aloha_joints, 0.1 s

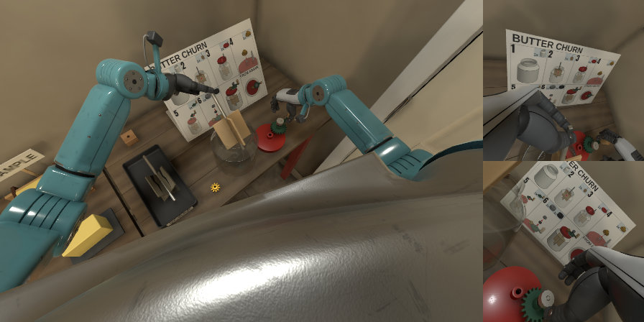R joints 8 31 -9 89 40 -54 -14, 458 -323 127, 0 0 -100, 95 32 0, 48, tips 15 15 125, 21 79 126, 4 79 126. L joints 42 8 -45 82 49 -66 92, 496 -85 301, -20 -89 -42, -75 -14 65, 0, tips 15 -36 124, 16 -53 126, 6 -44 73. Torso joints 481. Base. Camera 80 -22 735, 39 -15 -91, -36 -93 0
[0.733, 0.136, -0.781, 1.439, 0.848, -1.144, 1.599, 0.00, 0.015, -0.036, 0.124, 0.016, -0.053, 0.126, 0.006, -0.044, 0.073, 0.134, 0.543, -0.163, 1.553, 0.698, -0.945, -0.241, 0.50, 0.015, 0.015, 0.125, 0.021, 0.079, 0.126, 0.004, 0.079, 0.126, 0.481, 0.000, 0.000, 0.000]

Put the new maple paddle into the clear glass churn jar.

[0.728, 0.138, -0.785, 1.461, 0.824, -1.146, 1.620, 0.00, 0.017, -0.054, 0.117, 0.019, -0.037, 0.119, 0.006, -0.044, 0.070, 0.135, 0.543, -0.163, 1.553, 0.698, -0.945, -0.241, 0.51, 0.015, 0.015, 0.125, 0.021, 0.078, 0.126, 0.004, 0.079, 0.126, 0.481, 0.000, 0.000, 0.000]
